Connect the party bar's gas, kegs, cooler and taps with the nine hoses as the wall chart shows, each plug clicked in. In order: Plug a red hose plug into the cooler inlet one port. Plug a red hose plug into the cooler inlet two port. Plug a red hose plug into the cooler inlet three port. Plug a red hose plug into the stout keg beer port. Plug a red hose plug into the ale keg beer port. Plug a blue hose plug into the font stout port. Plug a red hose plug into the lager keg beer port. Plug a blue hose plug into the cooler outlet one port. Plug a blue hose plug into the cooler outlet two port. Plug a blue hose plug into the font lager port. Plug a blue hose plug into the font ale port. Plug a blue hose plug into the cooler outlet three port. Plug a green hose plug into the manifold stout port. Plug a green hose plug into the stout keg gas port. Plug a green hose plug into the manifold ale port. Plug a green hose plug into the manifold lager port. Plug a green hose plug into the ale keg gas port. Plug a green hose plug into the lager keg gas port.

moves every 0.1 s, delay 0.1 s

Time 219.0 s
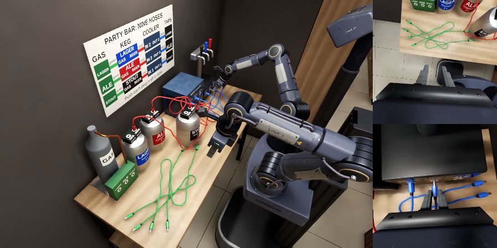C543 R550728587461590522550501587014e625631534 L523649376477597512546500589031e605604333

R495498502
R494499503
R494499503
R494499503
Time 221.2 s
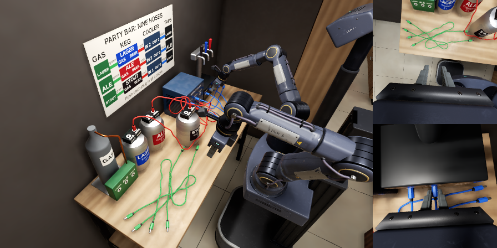C543 R547728588461590522550500587018e623633535 L523649376477597512546500589031e605604333

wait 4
R501499499
hold
hold
R504491497
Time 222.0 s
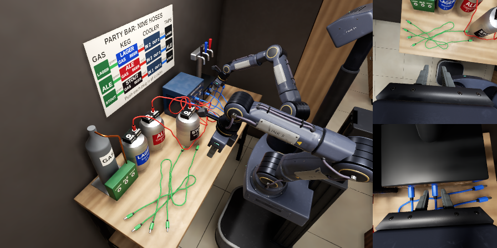C543 R548728588461590522549500587031e623633535 L523649376477597512546500589031e605604333

R508482495
R511475493500501500500
R512473494500502500500
R515474500500507500500
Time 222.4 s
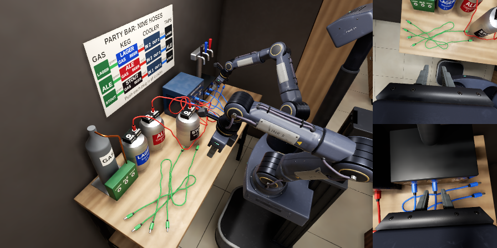C543 R552719586462589523551500586031e627626531 L523649376477597512546500589031e605604333

R517478507499513500500
R517482514499516500500
R519486520500518499500
R519491523500518499500e498498499
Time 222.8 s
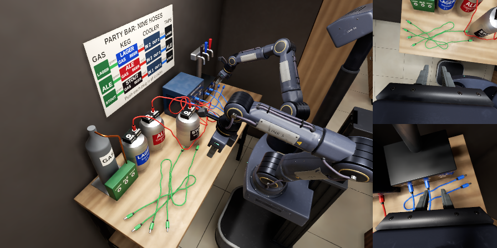C543 R559711592468590530568500573031e628621527 L523649376477597512546500589031e605604333

R519493525500518500500e498502501
R519497525500518500500
R517500523500517500500
R515503522500517499500
